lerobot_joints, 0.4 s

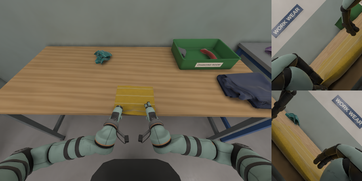R joints 30 36 -67 125 -7 -93 106, 418 -63 16, 54 7 -84, 83 11 54, 48, tips 13 9 105, 18 70 105, 4 69 105. L joints 27 39 -65 128 -8 -90 102, 415 79 22, 54 -7 -84, -83 12 -55, 2, tips 12 -27 105, 14 -42 105, 4 -42 107. Torso joints 225. Base. Head 0 43. Camera 150 0 542, 62 0 -78, 0 -100 0
{"right_j1.pos": 30.3, "right_j2.pos": 35.9, "right_j3.pos": -67.5, "right_j4.pos": 125.4, "right_j5.pos": -6.9, "right_j6.pos": -93.4, "right_j7.pos": 106.0, "right_grip.pos": 59, "right_thumb_x.pos": 12.5, "right_thumb_y.pos": 9.2, "right_thumb_z.pos": 104.5, "right_index_x.pos": 17.6, "right_index_y.pos": 69.7, "right_index_z.pos": 105.3, "right_middle_x.pos": 3.6, "right_middle_y.pos": 69.2, "right_middle_z.pos": 105.1, "left_j1.pos": 27.2, "left_j2.pos": 38.6, "left_j3.pos": -64.5, "left_j4.pos": 128.4, "left_j5.pos": -8.1, "left_j6.pos": -90.1, "left_j7.pos": 102.4, "left_grip.pos": 3, "left_thumb_x.pos": 11.9, "left_thumb_y.pos": -27.4, "left_thumb_z.pos": 105.1, "left_index_x.pos": 14.3, "left_index_y.pos": -42.0, "left_index_z.pos": 105.2, "left_middle_x.pos": 4.0, "left_middle_y.pos": -42.2, "left_middle_z.pos": 106.7, "t1.pos": 224.7, "forward.pos": 0.0, "left.pos": 0.0, "turn_left.pos": 0.0, "pan.pos": 0.0, "tilt.pos": 43.1}

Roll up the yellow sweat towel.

{"right_j1.pos": 31.7, "right_j2.pos": 36.2, "right_j3.pos": -66.5, "right_j4.pos": 126.7, "right_j5.pos": -4.2, "right_j6.pos": -94.8, "right_j7.pos": 105.4, "right_grip.pos": 60, "right_thumb_x.pos": 12.7, "right_thumb_y.pos": 8.5, "right_thumb_z.pos": 104.5, "right_index_x.pos": 17.6, "right_index_y.pos": 70.4, "right_index_z.pos": 105.3, "right_middle_x.pos": 3.6, "right_middle_y.pos": 69.3, "right_middle_z.pos": 105.1, "left_j1.pos": 27.2, "left_j2.pos": 38.6, "left_j3.pos": -64.5, "left_j4.pos": 128.4, "left_j5.pos": -8.1, "left_j6.pos": -90.1, "left_j7.pos": 102.4, "left_grip.pos": 0, "left_thumb_x.pos": 14.4, "left_thumb_y.pos": -47.2, "left_thumb_z.pos": 98.5, "left_index_x.pos": 16.5, "left_index_y.pos": -31.0, "left_index_z.pos": 100.9, "left_middle_x.pos": 4.2, "left_middle_y.pos": -33.7, "left_middle_z.pos": 102.0, "t1.pos": 224.4, "forward.pos": -0.1, "left.pos": 0.0, "turn_left.pos": 0.0, "pan.pos": -0.1, "tilt.pos": 43.1}
